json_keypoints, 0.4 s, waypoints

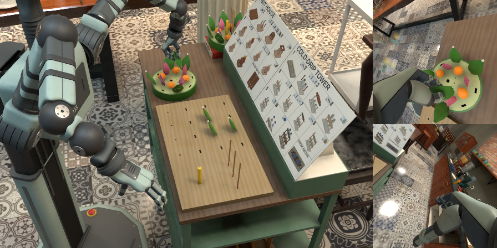R 443 -330 439, 0 0 -100, 100 0 0, 81, tips 13 -10 103, 18 89 104, 3 90 105, -11 90 102. L 267 608 173, 39 -1 -92, 92 -1 39, 6, tips 13 -28 105, 20 -45 106, 5 -47 105, -8 -34 53. Base. Camera 695 -876 1214, -19 71 -68, 97 24 -2
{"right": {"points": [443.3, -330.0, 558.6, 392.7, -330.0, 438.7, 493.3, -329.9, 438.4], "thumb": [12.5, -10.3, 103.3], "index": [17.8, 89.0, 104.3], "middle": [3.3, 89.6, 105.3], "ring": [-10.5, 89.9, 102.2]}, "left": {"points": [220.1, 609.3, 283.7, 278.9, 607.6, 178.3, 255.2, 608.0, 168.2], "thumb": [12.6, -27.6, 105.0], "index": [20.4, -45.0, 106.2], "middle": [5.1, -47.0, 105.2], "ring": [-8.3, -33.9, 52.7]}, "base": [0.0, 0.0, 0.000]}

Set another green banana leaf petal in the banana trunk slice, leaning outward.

{"right": {"points": [443.3, -330.2, 558.5, 392.8, -330.2, 438.6, 493.4, -330.2, 438.4]}, "left": {"points": [131.2, 651.6, 268.3, 184.5, 638.8, 161.1, 166.5, 643.1, 153.5], "thumb": [13.9, -32.4, 103.9], "index": [19.5, -42.4, 105.2], "middle": [5.0, -45.3, 104.5], "ring": [-8.3, -33.8, 53.0]}, "base": [0.0, -0.1, 0.000]}
